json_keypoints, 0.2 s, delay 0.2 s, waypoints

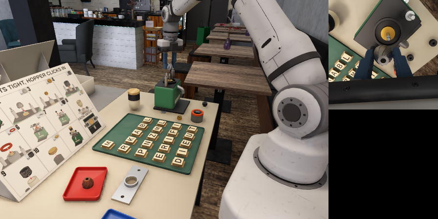R 617 -330 218, 0 0 -100, -51 -86 0, 32. Base. Camera 107 525 500, 47 -75 -46, -84 -54 2
{"arm": {"points": [617.0, -330.5, 338.2, 630.5, -307.6, 218.3, 604.0, -352.7, 218.1]}, "base": [0.0, 0.0, 0.000]}

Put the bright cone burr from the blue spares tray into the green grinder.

{"arm": {"points": [622.4, -347.0, 318.4, 634.4, -329.2, 198.4, 612.2, -365.2, 198.3]}, "base": [-0.1, 0.0, 0.000]}
